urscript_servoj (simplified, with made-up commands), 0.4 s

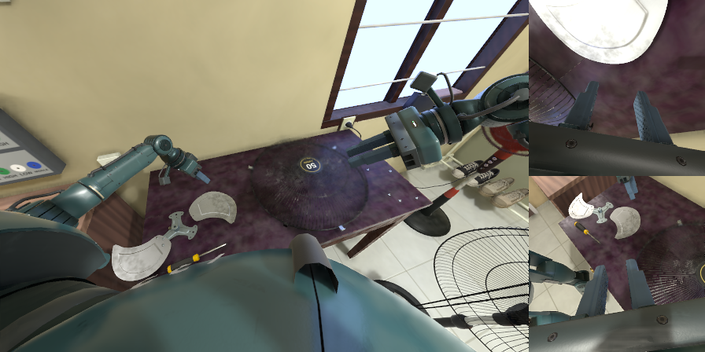R joints 77 60 -69 112 -59 63 -45, 418 -114 1138, -1 77 -64, 100 1 0, 24. L joints 30 51 -34 79 75 -70 -13, 508 349 856, 22 -33 -92, 39 89 -23, 44. Torso joints 469. Base. Head 11 49. Camera 106 16 1394, 65 13 -75, 20 -98 0
right: servoj([1.3420, 1.0532, -1.2031, 1.9587, -1.0217, 1.0989, -0.7878])
right: rq_move(200)
left: servoj([0.5310, 0.8903, -0.6014, 1.3847, 1.3005, -1.2258, -0.2317])
left: rq_move(153)
set_torso([0.469])
set_base([0.000, 0.000, 0.0000])
set_head([0.2005, 0.8496])

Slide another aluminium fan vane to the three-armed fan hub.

right: servoj([1.3417, 1.0532, -1.2030, 1.9581, -1.0212, 1.0991, -0.7886])
left: servoj([0.5907, 0.8165, -0.6584, 1.3469, 1.1270, -1.3770, 0.3848])
set_base([0.000, 0.000, 0.0003])
set_head([0.2012, 0.8468])
